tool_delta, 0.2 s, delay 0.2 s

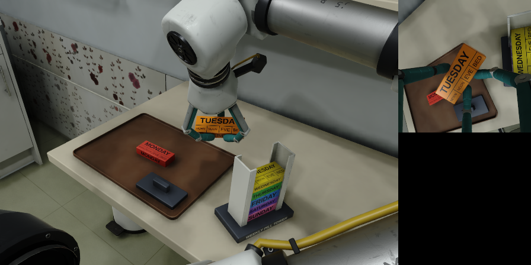R 55 356 527, 16 84 51, -8 53 -85, 37, tips 0 -33 199, 14 15 197, -15 14 197. Camera 1337, 2 57 82, 100 -4 0

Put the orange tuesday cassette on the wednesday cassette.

R563507452481491450485t500520495i493483495m507485496
